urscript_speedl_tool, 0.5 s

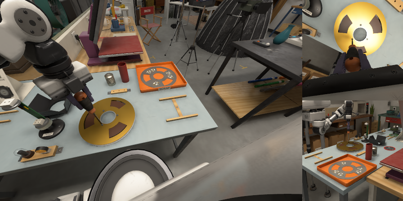R -228 266 221, 0 100 1, 57 -1 82, 31. Base. Camera 454, 0 76 65, 100 0 0

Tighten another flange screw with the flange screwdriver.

speedl(in_tool([0.001, 0.002, 0.009, 0.01, 0.01, -1.75]), a=5)
rq_move(204)
set_base([0.000, 0.000, 0.000])
